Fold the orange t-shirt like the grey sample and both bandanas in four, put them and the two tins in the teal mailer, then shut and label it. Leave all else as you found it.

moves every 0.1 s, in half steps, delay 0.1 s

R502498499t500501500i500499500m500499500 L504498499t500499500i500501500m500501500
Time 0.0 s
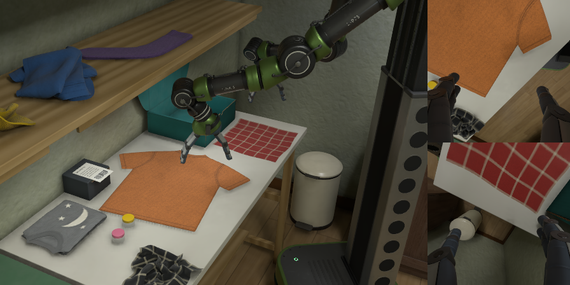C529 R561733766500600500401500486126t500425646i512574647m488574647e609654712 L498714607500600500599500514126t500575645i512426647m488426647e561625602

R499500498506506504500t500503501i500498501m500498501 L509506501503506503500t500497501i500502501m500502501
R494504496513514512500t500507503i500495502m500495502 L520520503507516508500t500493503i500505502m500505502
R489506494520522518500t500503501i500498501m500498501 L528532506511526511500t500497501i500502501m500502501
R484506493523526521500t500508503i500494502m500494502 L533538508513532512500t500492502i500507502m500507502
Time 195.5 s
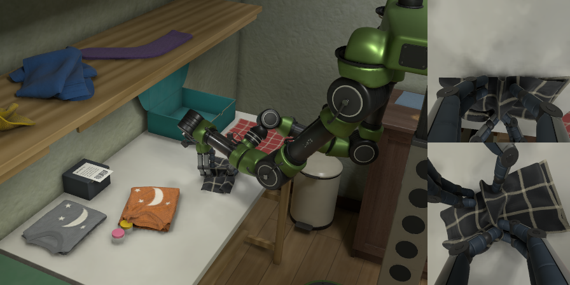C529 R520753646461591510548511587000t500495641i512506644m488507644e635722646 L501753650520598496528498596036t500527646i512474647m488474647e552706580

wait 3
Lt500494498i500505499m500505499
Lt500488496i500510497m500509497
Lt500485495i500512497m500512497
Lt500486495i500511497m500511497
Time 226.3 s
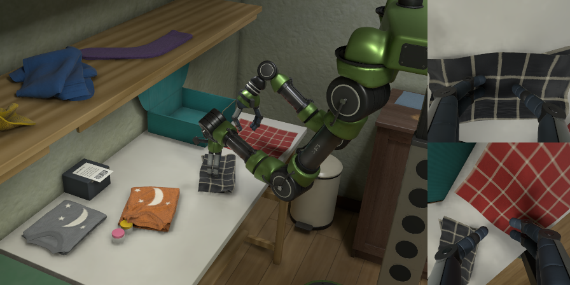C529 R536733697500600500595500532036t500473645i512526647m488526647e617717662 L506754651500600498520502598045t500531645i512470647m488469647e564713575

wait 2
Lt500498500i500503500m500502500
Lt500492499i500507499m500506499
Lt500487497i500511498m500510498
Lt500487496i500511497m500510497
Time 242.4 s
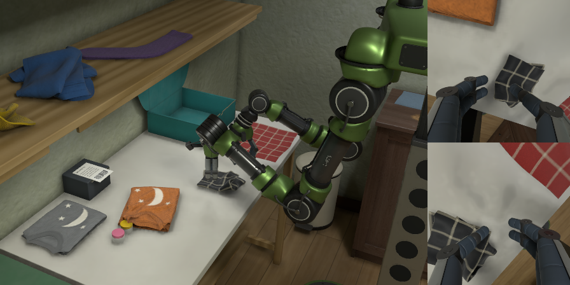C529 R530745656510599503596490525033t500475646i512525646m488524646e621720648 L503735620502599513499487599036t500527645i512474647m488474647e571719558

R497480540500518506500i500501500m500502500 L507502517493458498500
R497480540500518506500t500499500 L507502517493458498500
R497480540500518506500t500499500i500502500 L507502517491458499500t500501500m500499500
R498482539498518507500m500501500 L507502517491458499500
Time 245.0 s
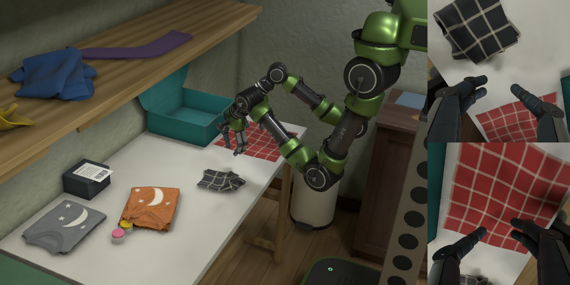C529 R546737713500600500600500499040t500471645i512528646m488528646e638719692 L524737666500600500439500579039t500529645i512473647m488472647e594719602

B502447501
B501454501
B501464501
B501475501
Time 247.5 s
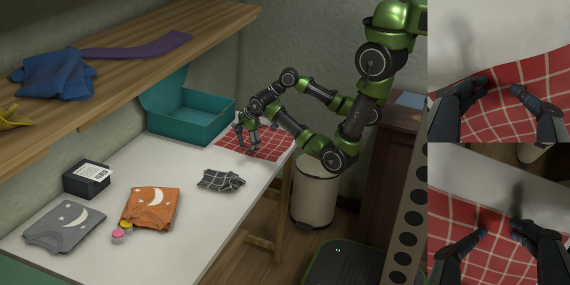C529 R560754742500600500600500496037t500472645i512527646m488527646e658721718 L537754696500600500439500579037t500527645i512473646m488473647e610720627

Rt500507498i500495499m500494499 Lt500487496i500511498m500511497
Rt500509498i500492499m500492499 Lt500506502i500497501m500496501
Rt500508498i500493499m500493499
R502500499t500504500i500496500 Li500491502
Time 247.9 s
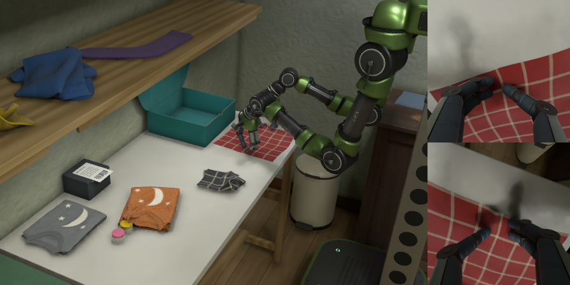C529 R560754742500600499600500496024t500480643i512522645m488521645e658721718 L537754696500600500439500579016t500516642i512482645m488483644e610720627

Rt500500501m500499500 Lt500505501i500493502m500495501
Rt500498502i500500501m500500501 Lt500504501
Ri500501501 Lt500504501m500497501
L502500499i500496502
Ri500500501 Lm500498501
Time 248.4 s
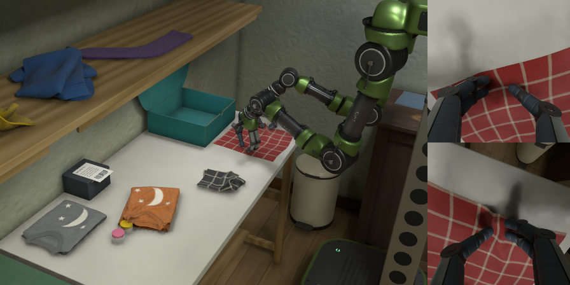C529 R560754742500600499600500496018t500483644i512518645m488518645e658721718 L537754696500600500439500579033t500525645i512476646m488475646e610720627

Li500496501
Lt500499500m500499500
Rt500501500 Lm500501500
Rt500502500i500499500m500499500 Lt500501500i500495501m500498500
Rt500505498i500496499m500496499 Li500495501
R502502499502500499500t500509497i500493498m500492498 L501504497t500499500i500497501m500501500
Rt500515494i500488496m500487496 L501504497500498500500i500499501
Rt500516493i500487495m500487495 Lt500496500i500503500m500505500
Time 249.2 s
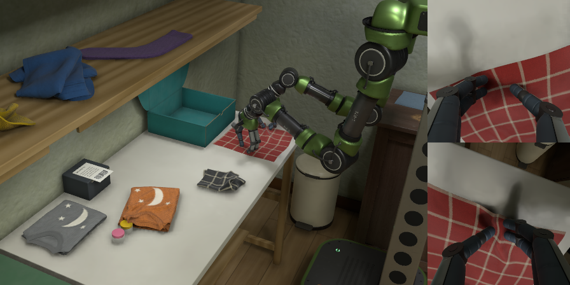C529 R560754742500600500600500496013t500485644i512516645m488516645e658721718 L537754696500600500439500579038t500528646i512473647m488473647e610720627

Rt500513494i500488496m500488496 Lt500492498i500506499m500506499
Ri500492498m500491497 Lt500484494i500514496m500513496
Rt500507498i500495499m500494498 Lt500480492i500517495m500516495
Rt500504499i500497500m500496499 L500502500t500488496i500511497m500510497
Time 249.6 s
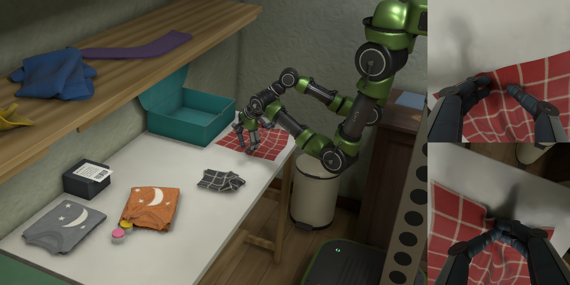C529 R561754742500600500600500496000t500496640i512505642m488506643e658721718 L537754696500600500438500579022t500519644i512479646m488480646e610720627

Rt500501501i500499501m500498500 Lt500498501i500503500m500503500
Rt500503500i500497500m500496500 Lt500513506i500491504m500491504
Rt500505499i500495499m500495499
L502498499
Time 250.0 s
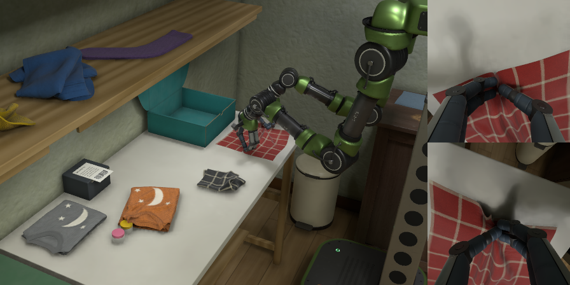C529 R561754742500600500600500496000t500496641i512506644m488506644e658721718 L537754696500600500438500579006t500511642i512488644m488488644e610720627

Rt500503499i500497499m500497499 Lt500506502i500495502m500494502
Rt500504498i500496498m500495498 Lt500501501i500498501m500498501
Rt500511494i500490496m500490495 Lt500495498i500503499m500504499
Rt500514493i500488495m500488495 Lt500490497i500507498m500508498
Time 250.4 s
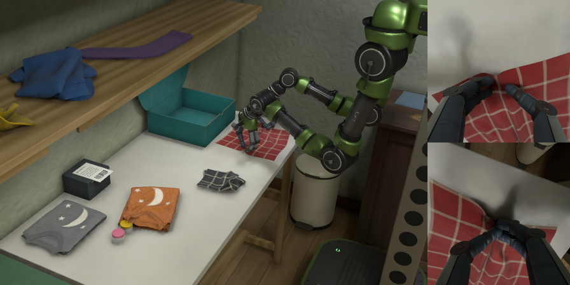C529 R561754742500600500600500496000t500497642i512505644m488505644e658721718 L537754696500600500438500579020t500520645i512482646m488482646e610720627

Rt500513493m500488495 Lt500488495i500509497m500510497
Rt500513493 Lt500488496i500510497m500510497
Ri500489494m500488494 Lt500488495i500511496m500511496
Lt500490496i500510497m500509497
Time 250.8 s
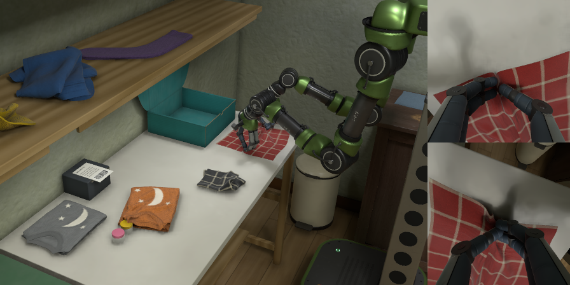C529 R561754742500600500600500496000t500499641i512503644m488503644e658721718 L537754696500600500438500579002t500509642i512489644m488490644e610720627

Lt500491496i500509497m500509497
Ri500489495 Lt500490496i500509497
Lt500489495i500510496m500510496
Lt500488494m500511495
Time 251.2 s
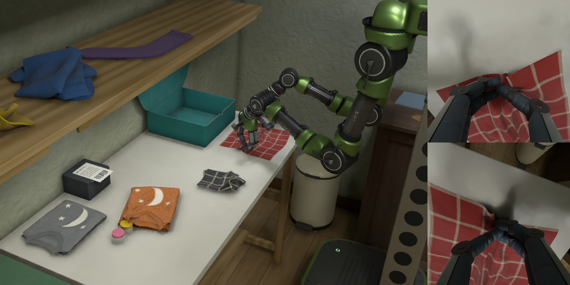C529 R561754742500600500600500496000t500499641i512503644m488503644e658721718 L537754696500600500438500579000t500505641i512494643m488494644e611720627

Lt500488494i500511495
hold
Lm500511495
Lt500488494
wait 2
R500492500 L502494499i500512495
R500488500 L502488499m500512495
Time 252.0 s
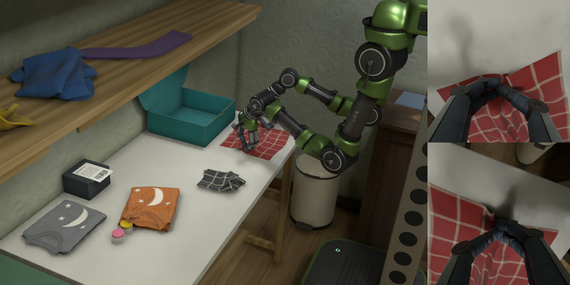C529 R561754742500600500600500496000t500499641i512503644m488503644e658721718 L537754696500600500438500579000t500504641i512494644m488494644e611720627

R502484499 L502484499t500487493
R502482499 L500482500
R500472500 L500474500
R498462501t500513493 L498462501
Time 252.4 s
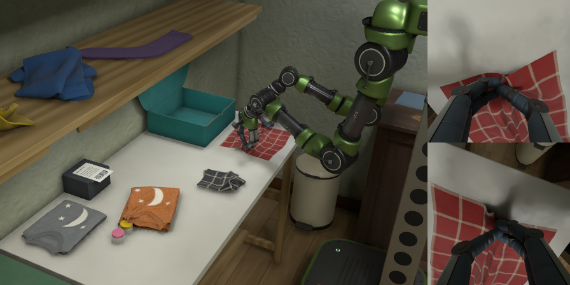C529 R561753742500600500600500496000t500499641i512503644m488503644e658721718 L537753696500600500438500579000t500504641i512494644m488495644e610720627

R496454501 L496454501
R496454501 L496454501
R498466501i500488494m500488494 L498468501
hold
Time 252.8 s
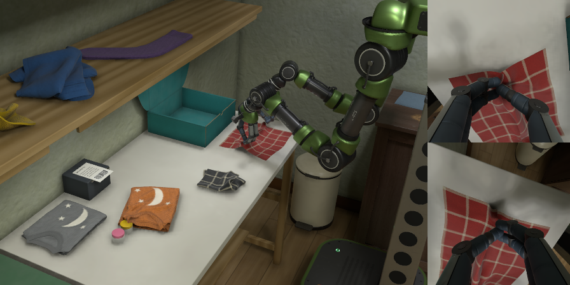C529 R560746742500600500600500496000t500499641i512503644m488503644e655720719 L536746696500600500438500579000t500504641i512494644m488495644e608720629

Rt500511494i500490495m500490495 L500492500
Rt500505498i500495498m500495498
Rt500498501i500500501m500500501
Rt500494503i500504502m500503502
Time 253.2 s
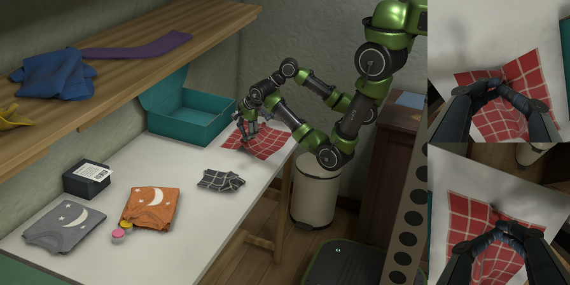C529 R560744742500600500600500496000t500499641i512503644m488503644e654720719 L536744696500600500438500579000t500504641i512494644m488495644e607719630

Rt500495502m500503501
R501502497t500495502i500504501m500503501 L502500499
R499504496t500493502i500506501m500506501 L502502499
R500506494t500491502i500508501m500508501
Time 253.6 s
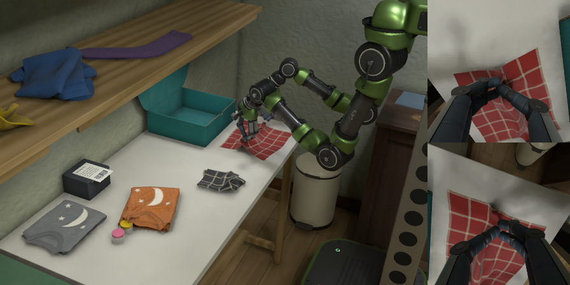C529 R560744742500600500600500496000t500493644i512507646m488507646e654720719 L536744696500600500438500579000t500504641i512494644m488495644e607719630

R500506494t500493501 L502502499
R500506494t500493500i500507500m500507500 L502502499
R500508496t500496500i500504500m500504500 L502502499
R500508496t500493500i500506500m500507500 L503502501
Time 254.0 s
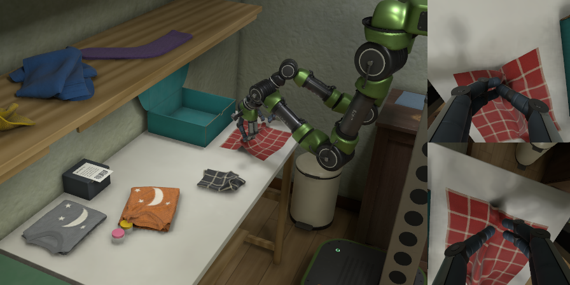C529 R559745742500600500600500496013t500484645i512515647m488514647e654720719 L536744697500600500438500579000t500504641i512494644m488495644e607719629

R500508496t500496500i500504500m500504500 L503502501
R498506494t500493500i500507500m500507500 L503502501
R498510494 L502502499
R497524493
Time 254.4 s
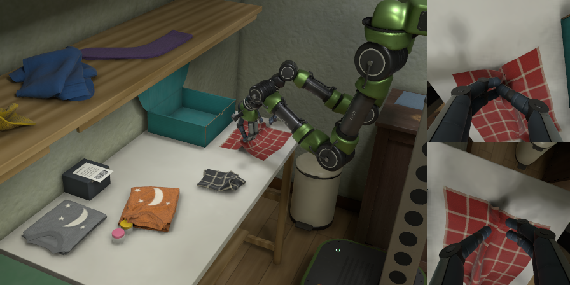C529 R559746741500600500600500496026t500478645i512521647m488521647e655720718 L536745697500600500438500579000t500504641i512494644m488495644e608720629

R499538492 L502500499
R500536494
R501528497
R502518499
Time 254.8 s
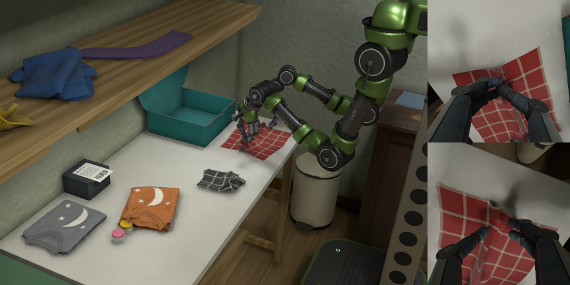C529 R558751740500600500600500496033t500474646i512524647m488524647e656721718 L536745697500600500438500579000t500504641i512494644m488495644e608720629

R502514499
R502510499
hold
hold
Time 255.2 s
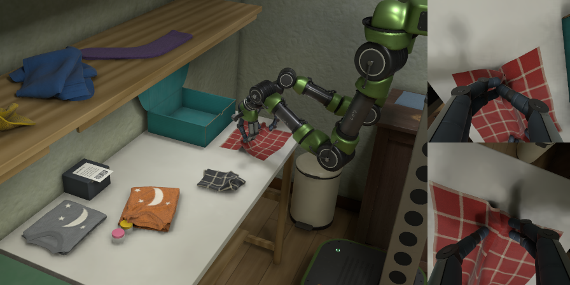C529 R558754740500600500600500496033t500474646i512524647m488524647e657721718 L536745697500600500438500579000t500504641i512494644m488495644e608720629

Rt500501500i500499500m500499500
Rt500503499i500497499m500497499
Rt500509497i500493498m500493498
Rt500514495i500490497m500490497
Ri500491498m500491498
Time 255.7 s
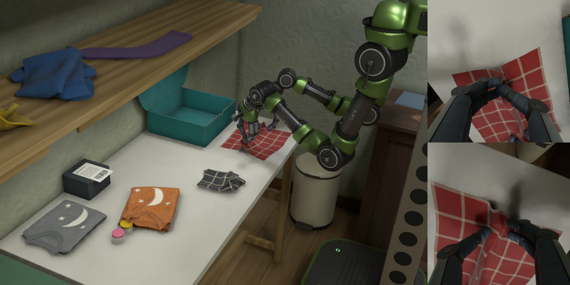C529 R558754740500600500600500496023t500480644i512520645m488520645e657721718 L536745697500600500438500579000t500504641i512494644m488495644e608720629

Rt500513495i500488497m500489497
Rt500508498i500492498m500492498
Rt500507498i500493498m500493498
Rt500503501i500497500m500496500
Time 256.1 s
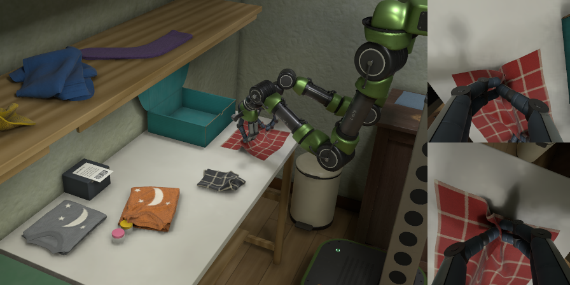C529 R558755740500600500600500496000t500493639i512510643m488510643e657721718 L536745697500600500438500579000t500504641i512494644m488495644e608720629

Ri500497500
Ri500496500
R502498499t500507498i500493498m500493498
Rt500506498i500493498
Rt500511495i500489496m500489496
Rt500512495m500488496
Rt500513494i500488495m500487495
Rt500514493i500487495
Rm500486494
hold
hold
Rt500515493i500487494
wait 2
R500488500i500486494 L500494500
R499476503t500515492 L499490498
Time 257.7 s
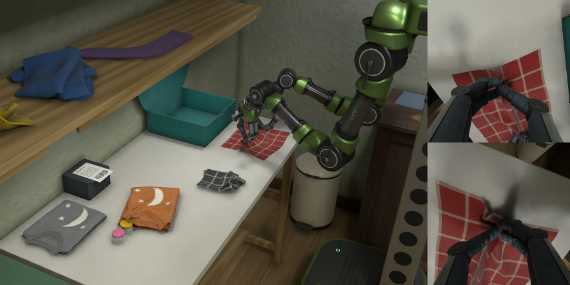C529 R558754740500600500600500496000t500493642i512509645m488509645e657721718 L536745697500600500438500579000t500504641i512494644m488495644e608720629

R499466503 L497484499
R499462503 L497484499
R497460503 L496480500
R493458505 L494478500
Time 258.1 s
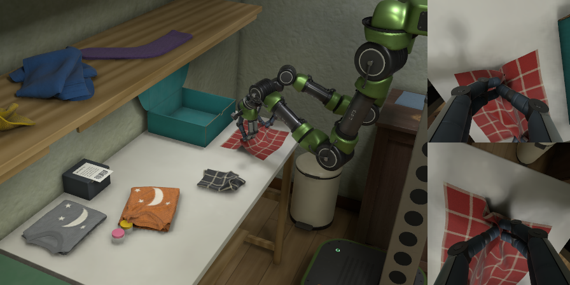C529 R558750740500600500600500496000t500493642i512509645m488509645e655720718 L536743697500600500438500579000t500504641i512494644m488495644e607719630

R488456509501500504500 L488470503503502503500
R485454510500498506500 L484464504505502507500
R479452513502498510500 L481456507506502509500
R475450514503498512500 L478452509506502510500
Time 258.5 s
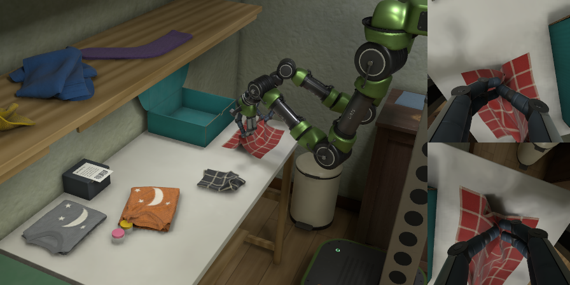C529 R556743742498600501600502496000t500493642i512509645m488509645e652720719 L534739697499600501439498579000t500504641i512494644m488495644e605719631

R474448515504498511500 L476450510508502510500
R472448516504498511500 L474450510508502510500
R470448516504498511500 L473448513508500510500
R467452520504500511500 L469450514506500510500
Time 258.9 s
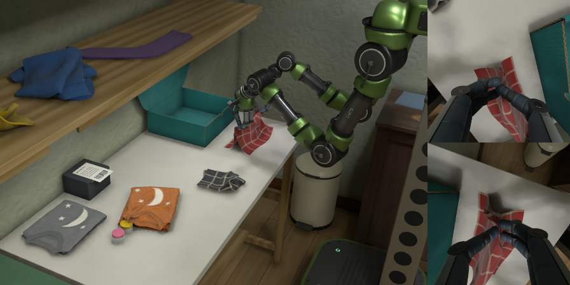C529 R552735744492600502600508498000t500493642i512509645m488509645e648719721 L529731699493600505440492580000t500504641i512494644m488495644e602718633

R459454523505500513500 L464454517506500510500
R454456525505500513500 L456456520506500510500
R448458527504500511500 L449460523506500510500
R446462528504500511500 L447462523506500510500
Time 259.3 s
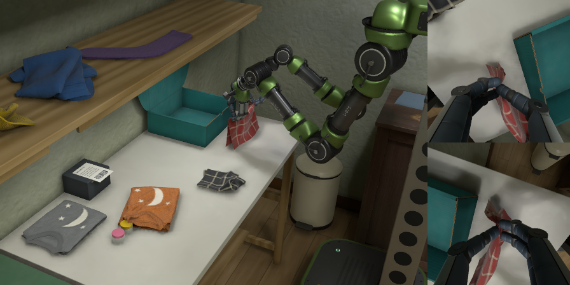C529 R545727748485599505599515498000t500493642i512509645m488508645e643717723 L523724702487599509441485579000t500504641i512494644m488495644e598716636

R461474520 L462474517
hold
R494494502
L500496500501500502500
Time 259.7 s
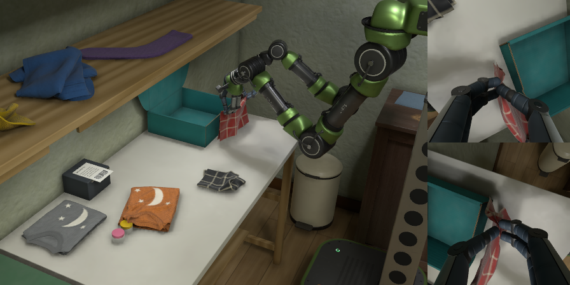C529 R537723751481598506598519499000t500493642i512509645m488508645e637714725 L516719705483598511441481579000t500504641i512494644m488495644e593713639

L502498499
hold
hold
hold
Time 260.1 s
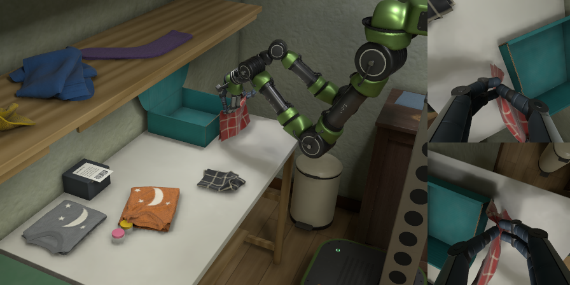C529 R537722751481598506598520499000t500493642i512509645m488508645e637714725 L516719705483598512441480579000t500504641i512494644m488495644e593713639

Lm500512494
hold
hold
hold
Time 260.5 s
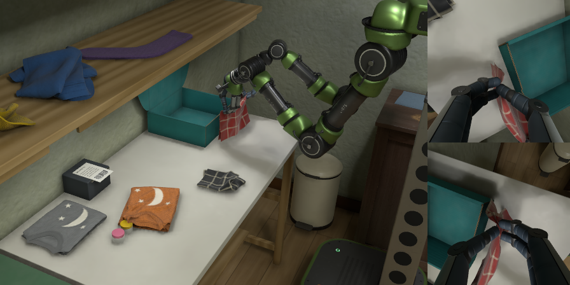C529 R537722751481598506598520499000t500493642i512509645m488508645e637714725 L516719705483598512441480579000t500504641i512494644m488495644e593713639

hold
hold
hold
R502514499500496500500 L501514497502502499500
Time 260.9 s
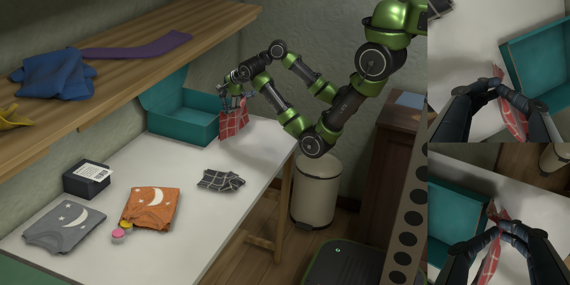C529 R537722751481598506598520499000t500493642i512509645m488508645e637714725 L516719705483598512441480579000t500504641i512494644m488495644e593713639

R504528499501492502500 L503528497502504499500
R509538496 L506538493503506501500
R515538494501496504500 L512538491503504503500
R520536492502498506500 L519536488504504505500
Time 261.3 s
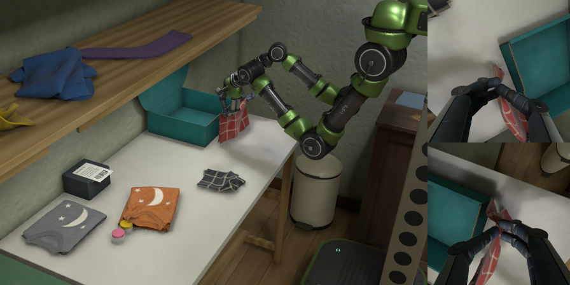C529 R537725751480598506598520501000t500493642i512509645m488508645e639715724 L516722705483598512442480579000t500504641i512494644m488495644e595714638

R527534487502500506500m500486494 L526532485504502505500
R533534485502500510500 L534534482505504507500
R538534481503500512500 L539534480506504509500
R541534479503500514500 L542538477506504510500
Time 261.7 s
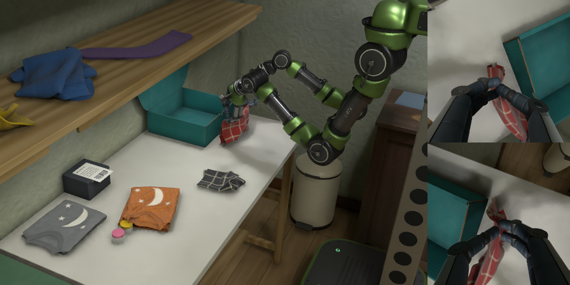C529 R541732749477597507597523502000t500493642i512509645m488508645e646718722 L519728703481597515445476580000t500504641i512494644m488495644e601717633

R545536478505500513500 L544538476507504512500
R545536478505500513500 L546540475509504512500
R545536478505500513500 L546540475509504512500
R545536478503500514500 L546540475509504512500
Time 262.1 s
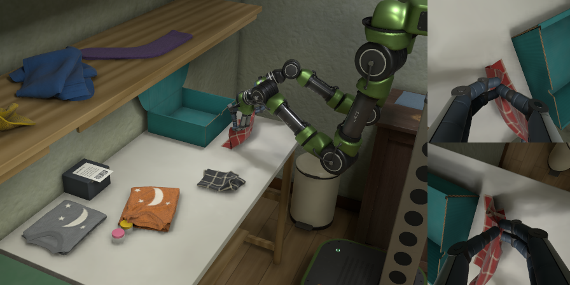C529 R548738746469595509595530503000t500493642i512509645m488508645e659721718 L526735700475595520449470580000t500504641i512494644m488495644e612721625

R545536478503500512500 L546540475507504512500
R543534479503500512500 L546540475506504510500
R541532479504500511500 L546538475506502510500
R541532479504500511500 L544536476506502510500
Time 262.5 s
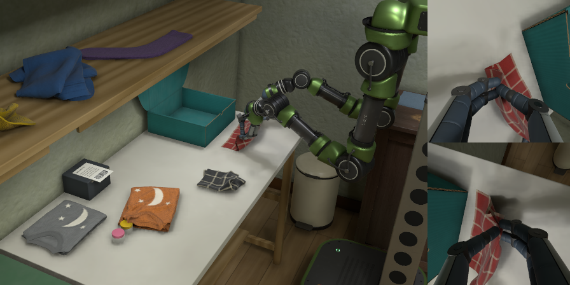C529 R555744743463592511593537504000t500493642i512509645m488508645e672722714 L534742696469592524453463580000t500504641i512494644m488495644e623722616

R541530479504500511500 L545536478506504510500
R539524480503500512500 L543532479506504510500
R538520483502500510500 L541528479506502509500
R536516483502500510500 L537524479506500509500
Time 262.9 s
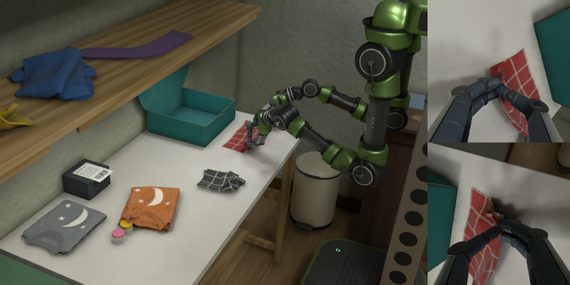C529 R561749740457589513590543504000t500493642i512509645m488508645e683722711 L541748693464589528456458579000t500504641i512494644m488495644e632722608

R535514484503500507500 L535522480507500506500
R523508489502500506500 L525516486504500505500
hold
R506500498 L506502498
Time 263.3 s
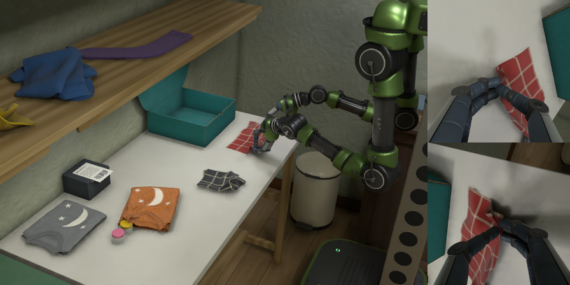C529 R566751737453587514588547505000t500493642i512509645m488508645e691721709 L546751690461587531458454578000t500504641i512494644m488495644e639720601

R502500499
hold
hold
R507498497497506503500 L507498495506492498500
